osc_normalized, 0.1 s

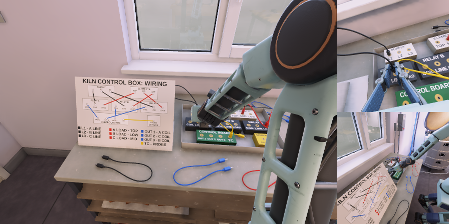R 607 46 82, 74 1 -67, 1 -100 0, 15. Base. Camera 5 142 588, 77 6 -63, 8 -100 0

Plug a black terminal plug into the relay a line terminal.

[-0.003, -0.004, -0.006, 0.000, 0.000, 0.000, 1.00, 0.000, 0.000, 0.000]
